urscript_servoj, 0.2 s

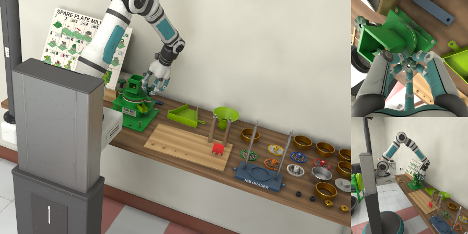R joints 17 27 107 20 56 79, 539 -69 151, -6 31 -95, -33 -90 -27, 33, tips 0 -26 147, 23 -8 148, 14 18 148, -14 19 147, -25 -8 147. Torso joints 703. Base. Camera -1106 -655 1119, 82 22 -53, 34 -93 13
servoj([0.2897, 0.4798, 1.8665, 0.3446, 0.9746, 1.3840])
rq_move(202)
set_thumb([0.000, -0.026, 0.147])
set_index([0.023, -0.008, 0.148])
set_middle([0.014, 0.018, 0.148])
set_ring([-0.014, 0.019, 0.147])
set_little([-0.025, -0.008, 0.147])
set_torso([0.703])
set_base([0.000, 0.000, 0.0000])

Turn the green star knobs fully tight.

servoj([0.2894, 0.4806, 1.8680, 0.3449, 0.9732, 1.3845])
rq_move(232)
set_thumb([0.000, -0.008, 0.138])
set_index([0.000, 0.000, 0.134])
set_middle([0.000, 0.001, 0.134])
set_ring([-0.001, 0.002, 0.134])
set_little([-0.002, -0.001, 0.134])
set_base([0.000, 0.000, -0.0001])
